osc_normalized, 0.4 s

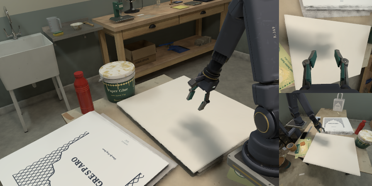R 470 -77 211, 30 22 -93, 94 6 32, 55. Camera -127 512 755, 76 -42 -50, -53 -84 -10

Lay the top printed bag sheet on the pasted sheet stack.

[0.190, 0.275, -0.094, -0.185, -0.083, 0.364, -0.15]
